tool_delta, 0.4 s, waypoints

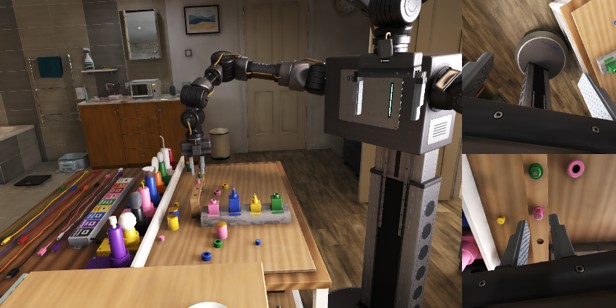R -151 444 1205, 0 100 0, 99 0 17, 27. L 325 147 715, 0 100 0, -72 0 69, 110. Base. Camera 580, -2 30 95, 100 5 0

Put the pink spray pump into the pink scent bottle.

R500498501500500500500 L500500500 B500500500
